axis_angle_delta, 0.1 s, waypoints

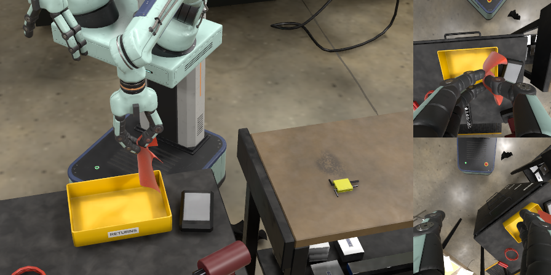R 522 101 352, 0 0 -100, 0 100 0, 152, tips 0 -92 177, 15 90 178, -15 90 178. L 635 453 234, 1 0 -100, -71 71 -1, 0, tips 0 16 174, 15 -2 177, -15 -2 177. Camera 1651 1277 1405, -64 -39 -66, -53 85 1

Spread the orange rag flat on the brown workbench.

right position: 0.0 0.0 0.0
left position: -0.1 0.0 -0.1; rotation: 0.16 0.98 -0.09 0.9; thumb: 0.0 -1.1 -0.4; index: 0.0 1.0 -0.5; middle: 0.0 0.9 -0.4
